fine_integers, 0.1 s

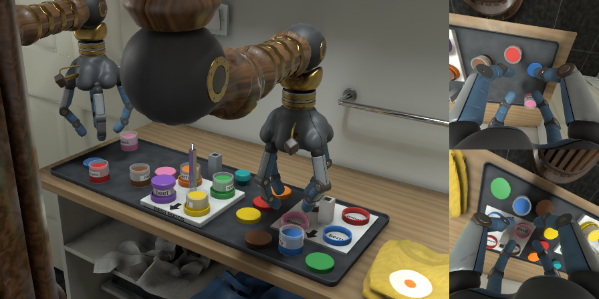R 497 -205 95, 0 -1 -100, 45 89 -1, 62, tips 0 -41 179, 41 0 179, 0 41 179, -41 0 179. L 537 320 115, 0 -1 -100, -74 67 0, 61, tips 0 40 179, 41 0 179, 0 -40 179, -40 0 178. Base. Camera -342 -539 571, 80 46 -39, 50 -86 1
49680,-20472,9523,-7287,-30541,154,6193,0,-4081,17867,4069,2,17864,1,4072,17864,-4068,3,17863,53678,32019,11483,12781,-28670,96,6131,0,4045,17870,4100,41,17902,-9,-4046,17888,-4016,4,17843,0,0,0

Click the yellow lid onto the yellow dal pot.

50280,-16241,8713,-9496,-29991,-3,6192,0,-4079,17870,4104,2,17875,1,4104,17875,-4103,2,17874,53945,34279,12041,12811,-28676,-39,6095,0,4053,17869,4113,41,17897,-8,-4058,17883,-4029,3,17839,-3,2,0
